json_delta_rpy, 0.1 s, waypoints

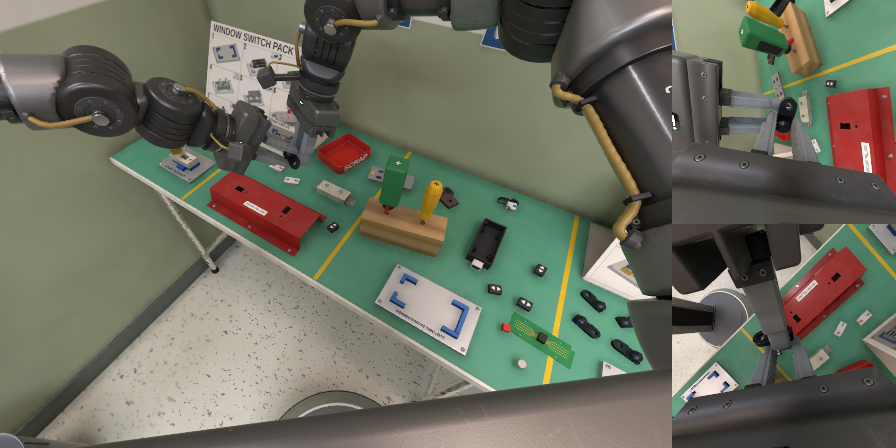R 586 11 228, -11 31 -94, 94 35 1, 21. L 577 36 237, 26 -73 -64, -22 60 -77, 21. Base. Head -6 53. Camera 124 -8 607, 60 -7 -80, -11 -99 0

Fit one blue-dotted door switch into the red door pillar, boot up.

{"right": {"position": {"x": -0.6, "y": -0.1, "z": -0.2}, "rotation": {"roll": -0.3, "pitch": 0.1, "yaw": 0.3}, "grip": 0.32}, "left": {"position": {"x": -0.3, "y": 0.3, "z": 0.8}, "rotation": {"roll": -0.1, "pitch": -1.0, "yaw": 0.1}, "grip": 0.11}, "base": {"forward": -0.2, "left": 0.0, "turn_left": 0.1}, "head": {"pan": 0.6, "tilt": 0.0}}
